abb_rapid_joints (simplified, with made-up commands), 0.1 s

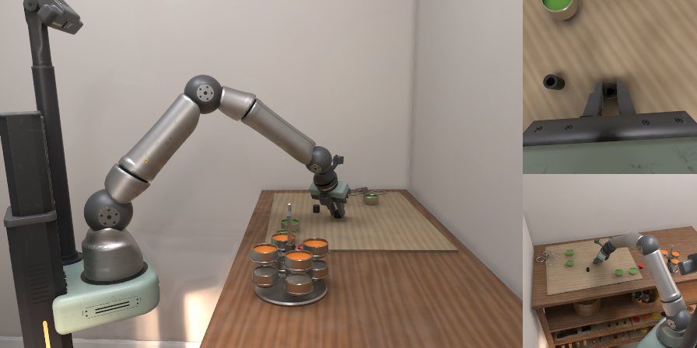R joints 7 37 -8 91 51 35 102, 704 -59 28, 51 27 -82, 47 -88 0, 20. Torso joints 388. Base. Camera -73 -1094 406, 44 88 -19, 89 -45 -3
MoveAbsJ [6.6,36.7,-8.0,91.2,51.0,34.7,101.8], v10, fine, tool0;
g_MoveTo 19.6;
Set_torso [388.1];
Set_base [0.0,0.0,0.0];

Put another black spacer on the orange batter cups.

MoveAbsJ [6.0,35.5,-8.9,90.9,49.9,36.0,103.3], v80, fine, tool0;
g_MoveTo 9.7;
Set_base [-0.1,-0.1,0.0];
